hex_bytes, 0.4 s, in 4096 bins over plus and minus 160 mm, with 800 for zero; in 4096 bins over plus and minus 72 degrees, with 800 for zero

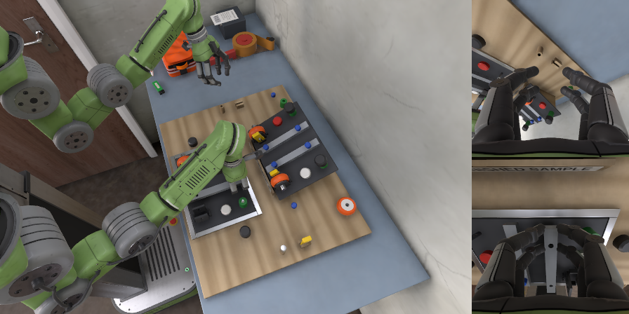R -64 801 360, -1 100 0, 35 0 -94, 15, tips 19 -14 146, 18 17 146, -18 16 146, -18 -15 145. L -116 689 710, 27 95 -16, 51 0 86, 37, tips 18 26 146, 18 -26 147, -18 -26 147, -18 26 147. Base. Camera 856, -7 87 49, 100 8 0

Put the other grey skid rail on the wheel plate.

7F78028C0800800800FFF800800800800800800800800800800800800800800800800800800B5E800800800800800800800800800800800800800800800
